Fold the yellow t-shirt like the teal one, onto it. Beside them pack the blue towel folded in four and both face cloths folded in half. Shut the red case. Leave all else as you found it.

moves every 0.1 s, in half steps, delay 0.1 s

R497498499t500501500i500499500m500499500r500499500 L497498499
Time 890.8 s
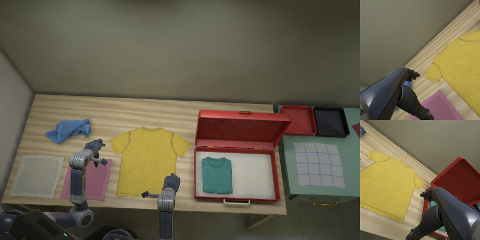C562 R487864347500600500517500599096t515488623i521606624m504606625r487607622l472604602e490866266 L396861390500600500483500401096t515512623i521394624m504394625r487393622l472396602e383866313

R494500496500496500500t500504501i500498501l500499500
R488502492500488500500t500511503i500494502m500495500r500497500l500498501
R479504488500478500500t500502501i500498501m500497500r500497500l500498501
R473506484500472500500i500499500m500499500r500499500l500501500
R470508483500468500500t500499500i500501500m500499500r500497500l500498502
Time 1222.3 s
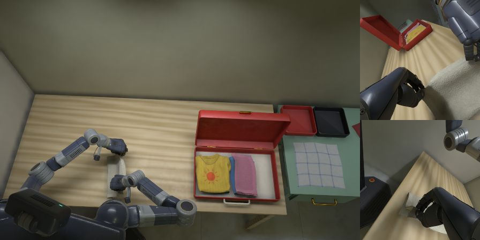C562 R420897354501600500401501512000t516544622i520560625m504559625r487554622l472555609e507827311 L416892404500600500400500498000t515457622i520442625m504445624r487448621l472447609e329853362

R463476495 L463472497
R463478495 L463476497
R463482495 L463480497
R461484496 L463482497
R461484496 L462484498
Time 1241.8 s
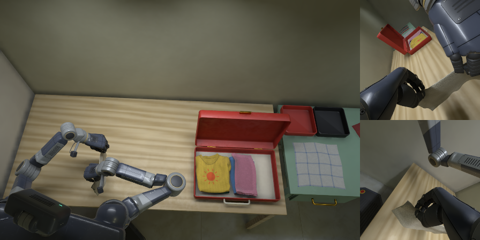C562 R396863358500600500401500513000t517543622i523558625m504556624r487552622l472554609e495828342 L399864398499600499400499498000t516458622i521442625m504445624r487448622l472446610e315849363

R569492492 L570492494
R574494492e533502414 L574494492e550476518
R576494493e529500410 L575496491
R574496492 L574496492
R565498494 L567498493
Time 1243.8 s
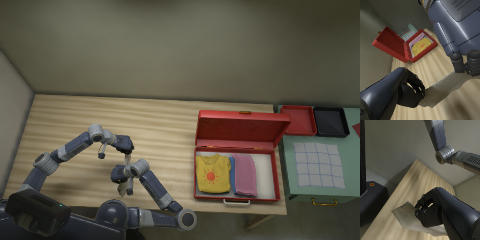C562 R428861356500600499401500513000t517543622i523558625m504555624r487552622l472554609e506831304 L430863396499600500400499498000t516458622i521443625m504445624r487448622l472446610e339840369

hold
hold
hold
hold
hold
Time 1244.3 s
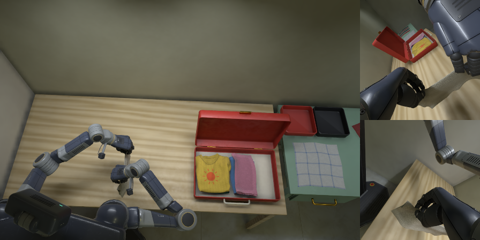C562 R428861356500600499401500513000t517543622i523558625m504555624r487552622l472554609e506831304 L430863396499600500400499498000t516458622i521443625m504445624r487448622l472446610e339840369

hold
B500496500
B500491500
B500486500
R504500498 B500482500
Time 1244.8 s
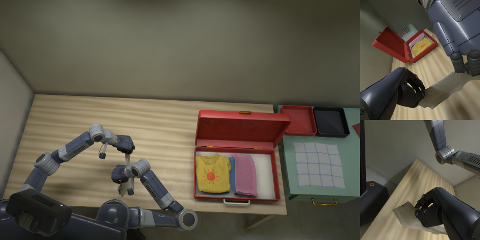C562 R430861356501600499401501513000t517543622i523558625m504555624r487552622l472554609e508831304 L432863396500600500400500498000t516458622i521443625m504445624r487448622l472446610e341840369

B500477500
B500472500
B500468500
L501500497 B500464500
B500460500
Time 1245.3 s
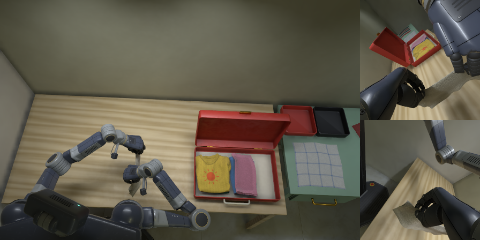C562 R445861356500600499401501513000t517543622i523558625m504555624r487552622l472554609e521831304 L447863396499600500400499498000t516458622i521442625m504445624r487448622l472446610e354840369

B500456500
B500452500
B500449500
B500446500
L499498498 B500443500
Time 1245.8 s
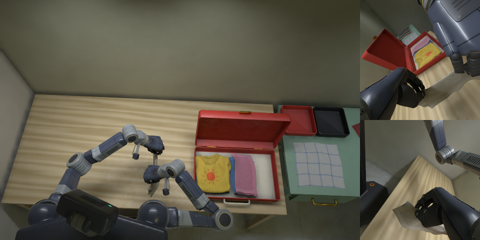C562 R471861356500600499401500513000t517543622i523558625m504555624r487552622l472554609e546831304 L473863396499600500400499498000t516458622i521442625m504445624r487448622l472446610e379840369

B500441500
B500439500
B500437500
B501436500
B500435500
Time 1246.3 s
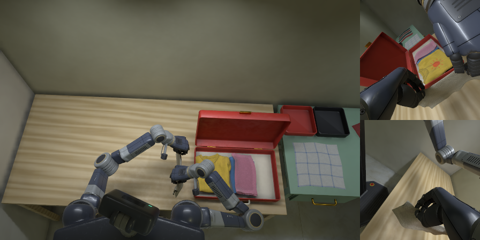C562 R504861356500600499401500513000t517543622i523558625m504555624r487552622l472554609e579831304 L507863396499600500400499498000t516458622i521442625m504445624r487448622l472446610e412840369

B500434500
B500434500
B500434500
B500434500
B500435500
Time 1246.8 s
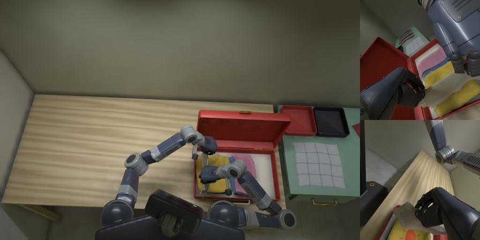C562 R540862356500600499401500513000t517543622i523558625m504555624r487552622l472554609e615831304 L543863396499600500400499498000t516458622i521442625m504445624r487448622l472446610e448840369

B500437500
B500438500
B500440500
B500442500
B500445500
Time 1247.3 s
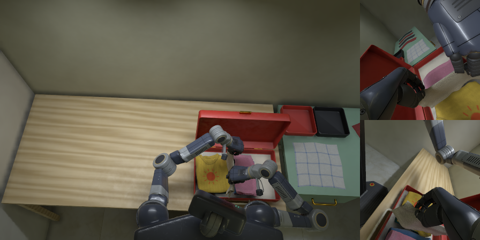C562 R575862356500600499401500513000t517543622i523558625m504555624r487552622l472554609e650831305 L577863396499600500400499498000t516458622i521442625m504445624r487448622l472446610e483840369

B500447500
B500451500
B500454500
B500458500
B500462500
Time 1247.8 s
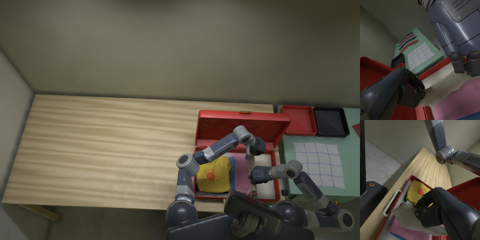C562 R600862356500600499401500513000t517543622i523558625m504555624r487552622l472554609e678831305 L603863396499600500400499498000t516458622i521442625m504445624r487448622l472446610e511840370

B500466500
B500470500
B500475500
B500480500
B500484500
